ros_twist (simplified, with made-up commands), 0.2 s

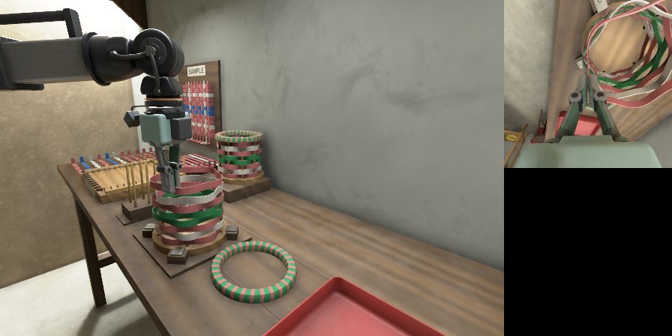R 564 -443 158, 0 0 -100, 94 34 0, 2. Base. Camera 364 -893 327, 65 71 -28, 74 -67 0

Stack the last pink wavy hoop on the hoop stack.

twist: {linear: {x: 0.001, y: 0.002, z: -0.019}, angular: {x: -0.01, y: -0.02, z: -0.01}}
gripper: {position: 0.000}
cmd_vel: {linear: {x: 0.000, y: 0.000}, angular: {z: 0.00}}
